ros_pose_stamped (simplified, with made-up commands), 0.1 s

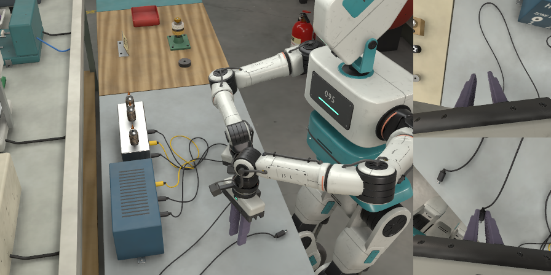R 384 -31 881, -21 -4 -98, 56 -82 -9, 14. L 534 173 944, 9 0 -100, 11 -99 1, 29. Base. Camera 994 1015 2052, -32 -72 -62, -91 41 -1
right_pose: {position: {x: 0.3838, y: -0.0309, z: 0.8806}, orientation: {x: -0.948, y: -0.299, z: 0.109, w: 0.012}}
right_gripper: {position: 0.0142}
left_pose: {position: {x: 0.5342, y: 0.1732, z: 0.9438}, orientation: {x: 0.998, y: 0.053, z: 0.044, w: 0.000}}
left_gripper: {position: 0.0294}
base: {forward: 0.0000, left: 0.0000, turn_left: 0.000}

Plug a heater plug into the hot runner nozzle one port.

right_pose: {position: {x: 0.3952, y: -0.0909, z: 0.8807}, orientation: {x: -0.900, y: -0.427, z: 0.083, w: 0.011}}
right_gripper: {position: 0.0002}
left_pose: {position: {x: 0.4813, y: 0.1554, z: 0.9248}, orientation: {x: 0.998, y: 0.053, z: -0.030, w: 0.006}}
